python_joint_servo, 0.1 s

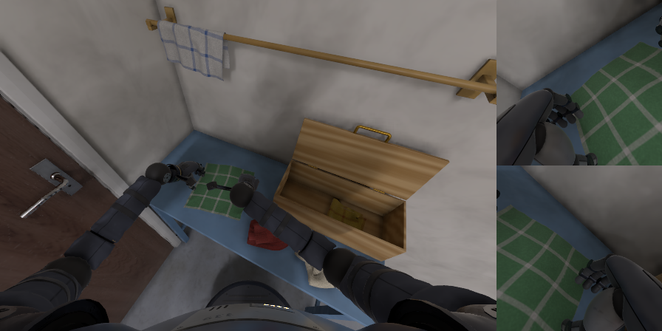R joints 22 3 -54 87 -15 -78 69, 511 23 49, 7 7 -100, 97 -22 5, 54, tips 15 12 124, 21 81 125, 4 81 125, -12 82 121, -28 84 109. L joints 19 33 -30 89 38 -50 5, 564 214 51, 3 -9 -100, -94 34 -6, 54, tips 15 -13 124, 21 -81 125, 4 -81 125, -13 -81 121, -28 -84 109. Torso joints 775. Base. Head 0 52. Camera 125 0 719, 61 0 -79, 0 -100 0
right.servo_j([0.383, 0.058, -0.935, 1.524, -0.269, -1.359, 1.208])
right.gripper.move(0.054)
right.move_thumb(0.015, 0.012, 0.124)
right.move_index(0.021, 0.081, 0.125)
right.move_middle(0.004, 0.081, 0.125)
right.move_ring(-0.012, 0.082, 0.121)
right.move_little(-0.028, 0.084, 0.109)
left.servo_j([0.325, 0.571, -0.517, 1.545, 0.671, -0.869, 0.082])
left.gripper.move(0.054)
left.move_thumb(0.015, -0.013, 0.124)
left.move_index(0.021, -0.081, 0.125)
left.move_middle(0.004, -0.081, 0.125)
left.move_ring(-0.013, -0.081, 0.121)
left.move_little(-0.028, -0.084, 0.109)
torso.move(0.775)
base.move(0.000, 0.000, 0.000)
head.move(0.000, 0.909)

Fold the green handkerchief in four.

right.servo_j([0.414, 0.049, -0.936, 1.447, -0.227, -1.333, 1.205])
right.move_middle(0.004, 0.080, 0.125)
left.servo_j([0.366, 0.538, -0.544, 1.462, 0.676, -0.869, 0.049])
left.gripper.move(0.053)
left.move_index(0.021, -0.082, 0.125)
left.move_little(-0.027, -0.084, 0.109)
